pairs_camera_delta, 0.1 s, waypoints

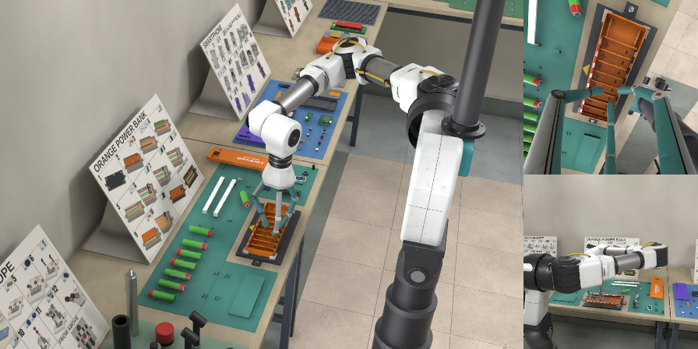R 33 139 1944, -7 83 55, 90 29 -34, 30, tips 0 -22 199, 18 11 199, -19 11 199. Base. Camera 1227, 6 -83 -55

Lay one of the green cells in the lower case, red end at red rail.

position x=-70 y=+8 z=-19 rotation rx=-1.6 ry=+22.1 rz=+14.5 grip=+8 thumb thumb_x=+0 thumb_y=-4 thumb_z=+0 index index_x=+4 index_y=+2 index_z=+0 middle middle_x=-4 middle_y=+2 middle_z=+0 | base forward=+0 left=+0 turn_left=+0.0
